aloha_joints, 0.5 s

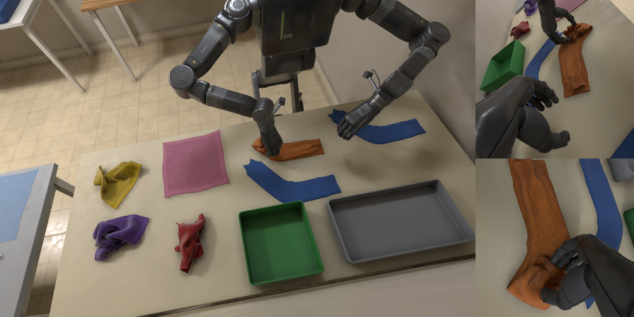R joints 70 50 -91 113 -115 69 -151, 374 -183 40, -34 -25 -91, 73 54 -42, 44, tips 15 17 124, 21 76 125, 4 76 125, -13 76 122, -27 79 109. L joints 58 50 -65 109 85 -60 -25, 419 130 111, 0 0 -100, -27 96 0, 50, tips 15 -14 124, 21 -79 125, 4 -79 125, -12 -79 122, -27 -81 110. Torso joints 324. Base. Camera 920 -311 910, -50 -1 -87, 15 98 -10
[1.010, 0.881, -1.135, 1.896, 1.483, -1.055, -0.438, 0.52, 0.015, -0.014, 0.124, 0.021, -0.079, 0.125, 0.004, -0.079, 0.125, -0.012, -0.079, 0.122, -0.027, -0.081, 0.110, 1.230, 0.873, -1.595, 1.965, -2.014, 1.201, -2.627, 0.46, 0.015, 0.017, 0.124, 0.021, 0.076, 0.125, 0.004, 0.076, 0.125, -0.013, 0.076, 0.122, -0.027, 0.079, 0.109, 0.324, 0.000, 0.000, 0.000]

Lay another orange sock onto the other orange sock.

[1.010, 0.881, -1.135, 1.896, 1.483, -1.055, -0.438, 0.52, 0.015, -0.014, 0.124, 0.021, -0.079, 0.125, 0.004, -0.079, 0.125, -0.012, -0.079, 0.122, -0.027, -0.081, 0.110, 1.234, 0.916, -1.569, 2.021, -2.039, 1.161, -2.611, 0.54, 0.015, 0.013, 0.124, 0.021, 0.079, 0.125, 0.004, 0.080, 0.125, -0.013, 0.081, 0.122, -0.027, 0.082, 0.109, 0.324, 0.000, 0.000, 0.000]
